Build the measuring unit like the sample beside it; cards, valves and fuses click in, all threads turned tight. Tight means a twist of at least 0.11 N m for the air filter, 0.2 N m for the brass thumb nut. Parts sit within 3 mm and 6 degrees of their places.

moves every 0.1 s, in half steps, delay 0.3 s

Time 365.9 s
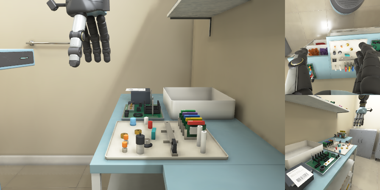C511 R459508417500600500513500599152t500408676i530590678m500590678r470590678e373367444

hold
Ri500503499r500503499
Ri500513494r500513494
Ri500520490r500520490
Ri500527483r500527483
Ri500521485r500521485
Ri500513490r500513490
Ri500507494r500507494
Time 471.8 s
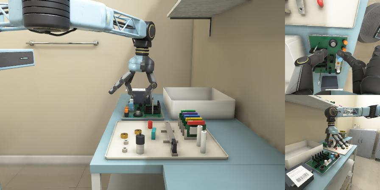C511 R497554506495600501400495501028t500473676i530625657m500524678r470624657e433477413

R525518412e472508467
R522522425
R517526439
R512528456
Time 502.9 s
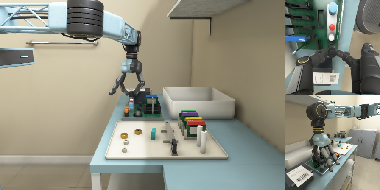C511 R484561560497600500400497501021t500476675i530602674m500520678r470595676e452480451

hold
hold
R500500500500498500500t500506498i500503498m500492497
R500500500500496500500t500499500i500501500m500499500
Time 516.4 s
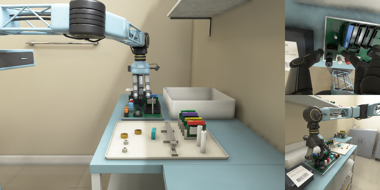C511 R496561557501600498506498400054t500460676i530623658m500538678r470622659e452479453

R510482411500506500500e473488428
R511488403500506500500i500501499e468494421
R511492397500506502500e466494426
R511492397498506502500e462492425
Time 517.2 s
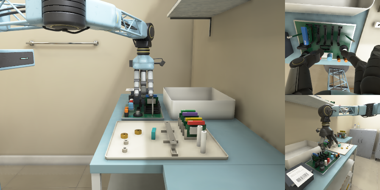C511 R500554524500600498500498400054t500460676i530623658m500538678r470625657e442474428

R513504396498506500500
R513504396498506500500e459502448
R511508397e457510448
R511510397500506500500e458506452
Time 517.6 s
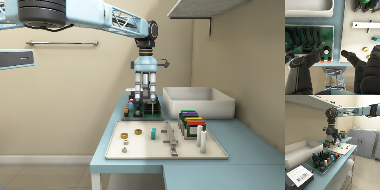C511 R503554501501600498495498400054t500460676i530623659m500538678r470625657e433474414

R511510397500506500500e459502456
R512512399498506500500e460502460
R511516405498506500500e463508463
R509516414500506500500e466506469
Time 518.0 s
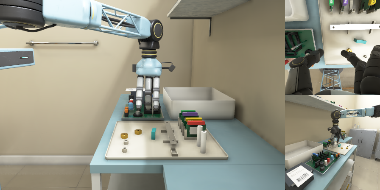C511 R505556479500600498491498400054t500460676i530623659m500538678r470625657e424475402

R507516424e469506472
R506524437498504500500e479516480
R506522454
R503526469
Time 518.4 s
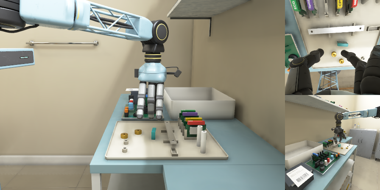C511 R507560457500600498487498401054t500460676i530623659m500538678r470625657e414477393

R502516483
hold
hold
hold
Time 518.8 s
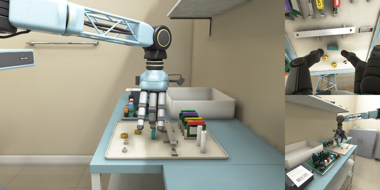C511 R508565449499600497486497401054t500460676i530623659m500538678r470625657e412479391

hold
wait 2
R500520502500502500500
R500538502
R500540500
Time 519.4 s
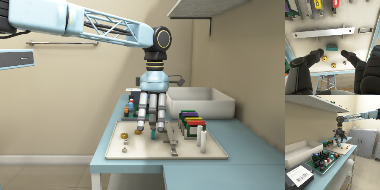C511 R508565449499600497486497401054t500460676i530623659m500538678r470625657e412479391

R498526498
R498512500500500498500
hold
hold
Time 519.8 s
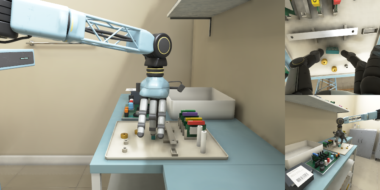C511 R508571450499600497485497401054t500460676i530623659m500538678r470625657e412482392

hold
Rt500503500i500502498m500496500
Rt500505500m500495500
R500500500m500495500
Rt500505500m500495500
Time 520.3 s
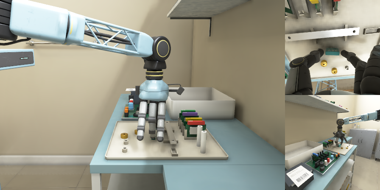C511 R508572450500600497485497401054t500460676i530623659m500538678r470625657e412482391

Rt500505500m500495500
Rt500505500m500495500
Rt500502500i500502498m500495499r500499501
Rt500506498i500499501m500489496r500494505
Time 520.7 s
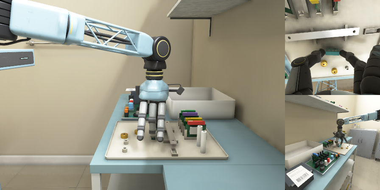C511 R508572450500600497485497401043t500466676i530622659m500531678r470625657e412482391

Rt500511497i500495504m500482494r500493506
Ri500492506r500492506
R498490502t500512497i500491506m500482495r500492506
R498472509i500492506r500492506
R497460523i500492505r500492505e506484501
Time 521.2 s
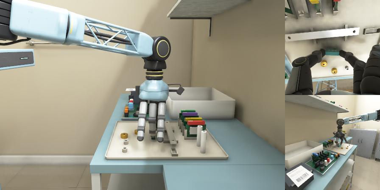C511 R508572450500600497485497401040t500466676i530618663m500529678r470619662e412482391

R492460547500498500500i500492505m500483495r500492505
R487464571500496502500r500492505
R486468589500496500500i500494503r500492505e531486526
R484474600500494500500i500495503r500492504
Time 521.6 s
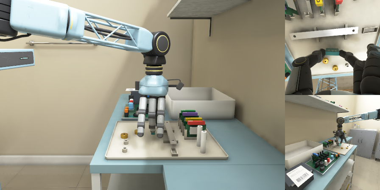C511 R507566453500600497485497401040t500467676i530607670m500529678r470609669e413479392

R483480603i500495503r500494503
R483484606500496502500e543492544
R482488609500494502500r500496502e543502545
R481492607500494500500e543500552
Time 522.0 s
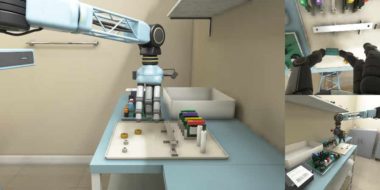C511 R504560473501600497489497401040t500467676i530601674m500529678r470599674e421476399

R483494606500496500500e546498555
R481500607500496502500e544508556
R483498606502494500500
R481508603502494500500
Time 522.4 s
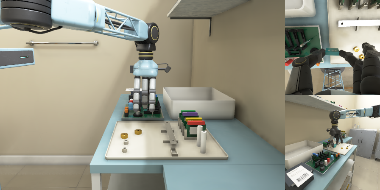C511 R501558496500600496492496400040t500467676i530598675m500529678r470595676e431476410

R484512598500496500500e541512562
R487516587500496500500
R488522574
R488526556502498500500
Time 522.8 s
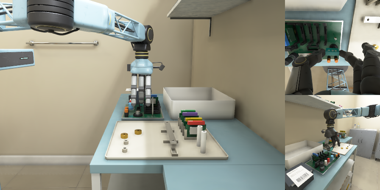C511 R497558516500600497495497400040t500467676i530598675m500529678r470595676e438476420

R492530539502498500500
R496524519
R499512506
R500502500
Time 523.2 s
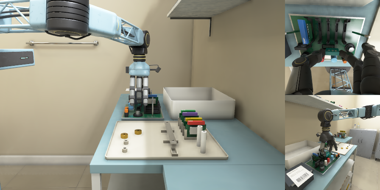C511 R495563532500600496497496400040t500467676i530598675m500529678r470595676e444479432

hold
hold
hold
hold
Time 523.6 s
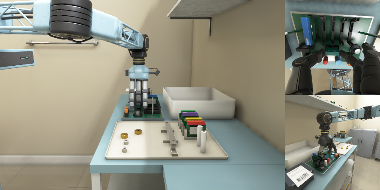C511 R495566535500600497498497400040t500467676i530598675m500529678r470595676e445480434

hold
R500502500
R500504498502498500500
R500508498
R500508500
R498512502e500514502
R498516500
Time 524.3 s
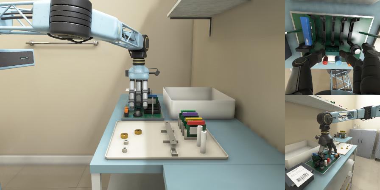C511 R495567535501600498499498400040t500467676i530598675m500529678r470595676e445481433

R500514498
R500506500
hold
R500500500
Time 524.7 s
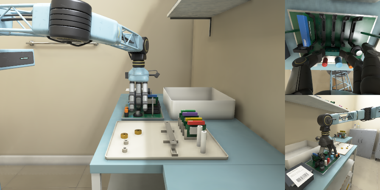C511 R494570535500600498499498400040t500467676i530598675m500529678r470595676e445484433

hold
hold
R500500500500502498500t500506498m500491498
R500498500500504498500t500500501m500499500
R498498500500504500500t500499500m500501500
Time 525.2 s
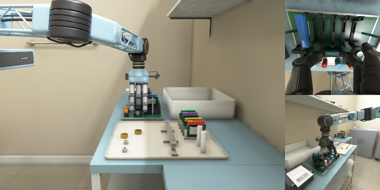C511 R494570535501600498499498400040t500467676i530598675m500529678r470595676e445484433

Rt500499500
R500500500
Rt500499500m500501500
R500500500500498500500t500495500i500502499m500505500r500502499
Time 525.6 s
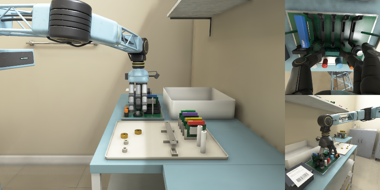C511 R494570535501600498497498400043t500465676i530598675m500531678r470595676e445483433

R500496500500496500500t500491500i500514492m500510500r500516492
R500492500t500489500i500515491m500511500r500522487
R500486500t500492500i500512492m500508500r500520487
R500474500i500506495r500510492
